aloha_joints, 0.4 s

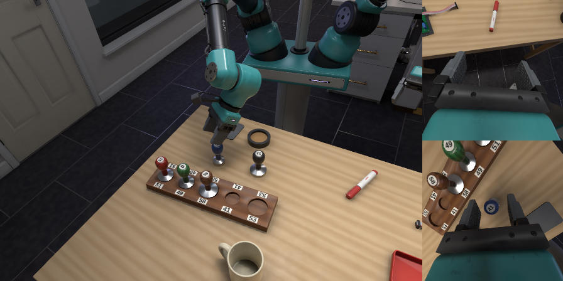R joints -11 51 77 117 -54 94, 740 -135 124, 38 -39 -84, -72 -69 0, 53. L joints 33 15 123 89 28 32, 481 403 156, 74 -30 -60, -43 -90 -8, 94. Camera 1308 152 716, -64 -33 -70, -38 92 -9
[0.582, 0.267, 2.151, 1.549, 0.489, 0.554, 1.00, -0.200, 0.890, 1.342, 2.043, -0.937, 1.641, 0.57]

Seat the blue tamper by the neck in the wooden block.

[0.583, 0.267, 2.151, 1.548, 0.490, 0.554, 1.00, -0.284, 0.943, 1.332, 2.062, -1.064, 1.843, 0.57]
